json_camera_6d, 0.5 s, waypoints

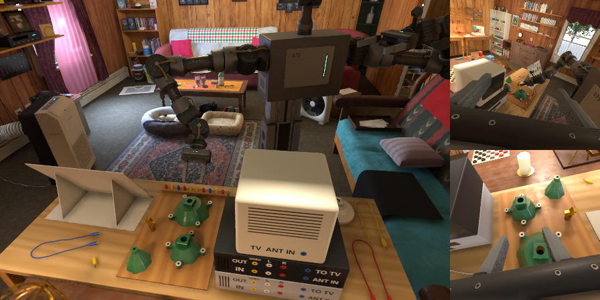R -124 114 1026, -12 96 -26, -99 -9 13, 58. L 499 -347 888, -94 30 -15, -29 -51 81, 110. Camera 1600, -3 -84 -54
{"right": {"position": [-0.124, 0.114, 1.026], "rotation": [-0.104, -0.273, -0.956, -0.988, -0.085, 0.131], "gripper": 0.058}, "left": {"position": [0.499, -0.347, 0.888], "rotation": [-0.165, -0.807, -0.566, -0.290, -0.509, 0.810], "gripper": 0.110}}

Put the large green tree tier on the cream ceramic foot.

{"right": {"position": [-0.145, 0.179, 1.079], "rotation": [-0.291, -0.133, -0.947, -0.937, -0.159, 0.311], "gripper": 0.058}, "left": {"position": [0.499, -0.347, 0.888], "rotation": [-0.165, -0.807, -0.567, -0.291, -0.509, 0.810], "gripper": 0.110}}
